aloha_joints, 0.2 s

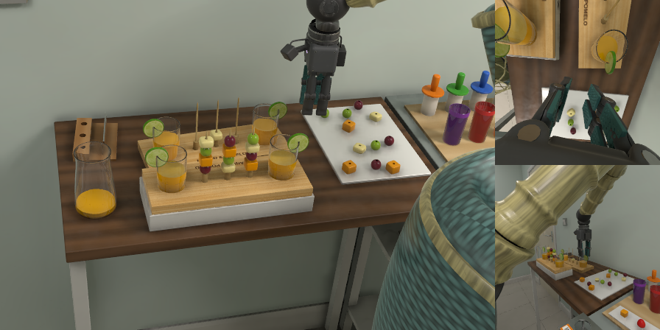R joints 145 35 36 115 -53 -63 -7, 654 -188 143, 0 0 -100, 83 -55 0, 32. Torso joints 539. Base. Camera -300 770 955, 62 -51 -59, -60 -80 7
[2.531, 0.613, 0.634, 1.999, -0.928, -1.108, -0.128, 0.29, 0.539, 0.000, 0.000, 0.000]

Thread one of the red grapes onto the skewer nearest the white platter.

[2.584, 0.675, 0.563, 2.105, -0.980, -1.073, -0.030, 0.29, 0.539, 0.000, 0.000, 0.000]
